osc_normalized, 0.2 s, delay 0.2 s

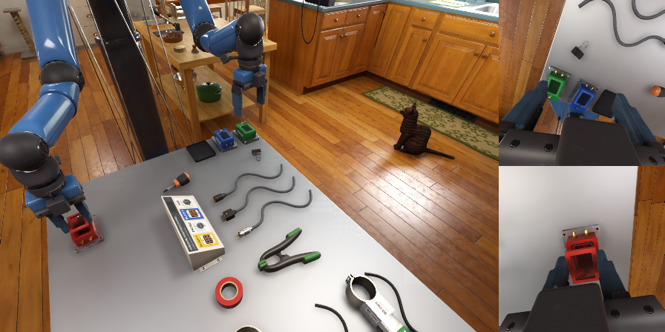R 556 -493 878, 0 0 -100, -18 -98 0, 41. L 619 65 1002, 0 0 -100, 0 -100 0, 94. Base. Camera 1125 -463 1406, -51 53 -67, 72 69 0

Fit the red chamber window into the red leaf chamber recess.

[-0.002, -0.011, -0.064, 0.005, 0.013, -0.015, 0.26, 0.000, 0.000, 0.000, 0.000, 0.000, 0.000, -1.00, 0.000, 0.000, 0.000]
